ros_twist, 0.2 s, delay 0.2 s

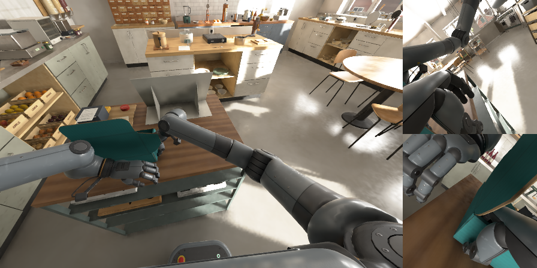R 518 173 884, -2 8 -100, -12 99 8, 4, tips 17 40 122, 25 59 124, 6 60 124, -14 60 121. L 371 178 908, 1 -34 -94, -8 94 -34, 44, tips 17 -16 124, 26 -77 124, 6 -77 124, -15 -77 121. Base. Camera 130 -7 1414, 69 -6 -72, -9 -100 0

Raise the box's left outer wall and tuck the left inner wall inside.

right_twist: {linear: {x: 0.005, y: 0.039, z: -0.014}, angular: {x: 0.00, y: 0.00, z: 0.00}}
right_gripper: {position: 0.000}
right_thumb: {thumb_x: 0.000, thumb_y: 0.000, thumb_z: 0.000}
right_index: {index_x: 0.000, index_y: 0.000, index_z: 0.000}
right_middle: {middle_x: 0.000, middle_y: 0.000, middle_z: 0.000}
right_ring: {ring_x: 0.000, ring_y: 0.000, ring_z: 0.000}
left_twist: {linear: {x: 0.000, y: 0.000, z: 0.000}, angular: {x: 0.00, y: 0.00, z: 0.00}}
left_gripper: {position: 0.044}
left_thumb: {thumb_x: 0.000, thumb_y: 0.000, thumb_z: 0.000}
left_index: {index_x: 0.000, index_y: 0.000, index_z: 0.000}
left_middle: {middle_x: 0.000, middle_y: 0.000, middle_z: 0.000}
left_ring: {ring_x: 0.000, ring_y: 0.000, ring_z: 0.000}
cmd_vel: {linear: {x: 0.000, y: 0.000}, angular: {z: 0.00}}
